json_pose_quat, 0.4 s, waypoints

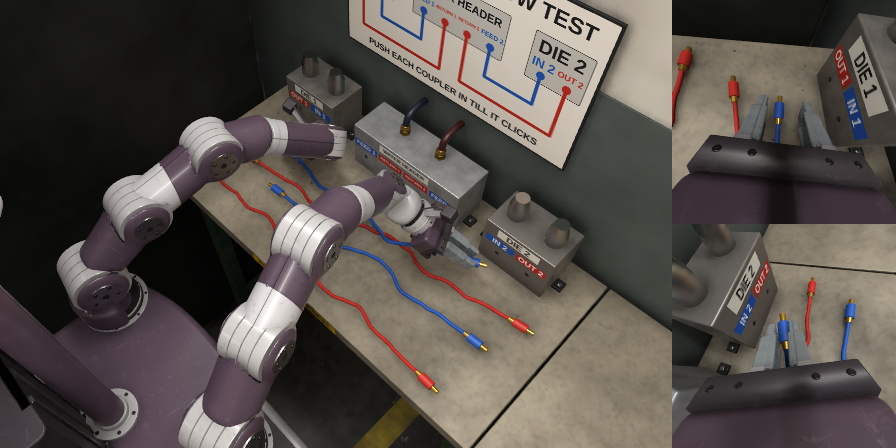R 616 -231 94, 35 -71 -62, -90 -43 -2, 17. L 594 278 68, 13 78 -62, 99 -16 0, 44. Base. Camera 41 -517 1117, 36 43 -83, 72 -69 -4
{"right": {"position": [0.616, -0.231, 0.094], "rotation": [0.226, 0.758, -0.485, 0.374], "gripper": 0.017}, "left": {"position": [0.594, 0.278, 0.068], "rotation": [0.283, -0.684, -0.583, -0.334], "gripper": 0.044}, "base": [0.000, 0.000, 0.000]}

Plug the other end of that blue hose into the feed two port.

{"right": {"position": [0.617, -0.230, 0.093], "gripper": 0.000}, "left": {"position": [0.595, 0.290, 0.025], "rotation": [0.295, -0.664, -0.606, -0.323], "gripper": 0.033}}
